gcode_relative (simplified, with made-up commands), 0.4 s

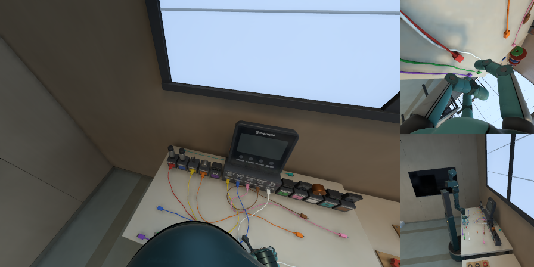R 67 -315 61, -13 -67 -73, -13 -72 68, 38, tips 0 30 106, 22 13 153, -23 13 152. Base. Head -8 45. Camera 110 -12 848, 70 -10 -71, -14 -99 0

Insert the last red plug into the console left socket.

G91 G1 X-5.2 Y-7.1 Z-9.1 A0.9 B1.4 C-5.2 S37.8
